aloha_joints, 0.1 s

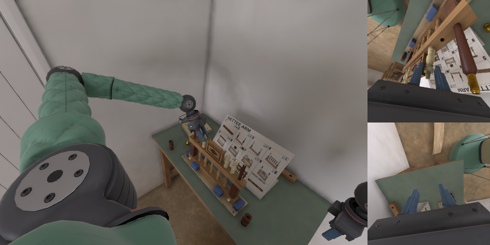R joints 93 43 -113 124 79 -71 -1, 601 -125 243, 0 0 -100, -99 12 0, 50. L joints 95 86 -114 119 106 -50 -50, 598 434 270, 15 -51 -85, 95 30 -1, 29. Torso joints 822. Base. Camera 120 68 834, 53 59 -62, 74 -67 0
[1.657, 1.495, -1.994, 2.081, 1.849, -0.864, -0.876, 0.27, 1.631, 0.755, -1.980, 2.162, 1.387, -1.240, -0.020, 0.45, 0.822, 0.000, 0.000, 0.000]

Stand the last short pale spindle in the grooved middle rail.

[1.669, 1.519, -1.973, 2.083, 1.865, -0.901, -0.887, 0.27, 1.631, 0.755, -1.980, 2.162, 1.386, -1.240, -0.019, 0.45, 0.822, 0.000, 0.000, 0.000]
